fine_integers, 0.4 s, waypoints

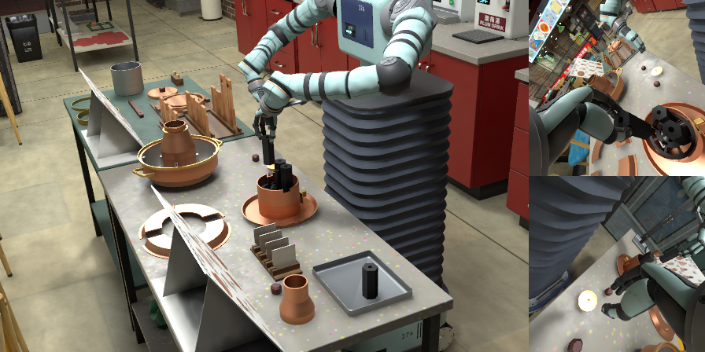R 316 -173 900, 0 1 -100, 1 100 1, 27, tips 13 20 104, 18 59 106, 4 59 105. L 455 147 997, 0 -4 -100, -19 98 -4, 27, tips 13 -19 105, 18 -59 105, 4 -60 105. Base. Camera 1069 1702 1687, -32 -84 -44, -92 39 -7
31551,-17269,90043,171,31406,96,2692,1278,1962,10428,1755,5941,10556,363,5885,10545,45532,14742,99694,2937,-31218,609,2738,1343,-1950,10459,1834,-5918,10490,389,-5978,10478,0,0,0

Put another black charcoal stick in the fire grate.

31575,-17306,90026,171,31408,101,2705,1289,1939,10430,1753,5947,10554,360,5891,10542,45426,11390,95254,464,-31378,600,1232,1464,-3183,10203,1778,-5094,10308,403,-5566,10366,-3,-23,-2
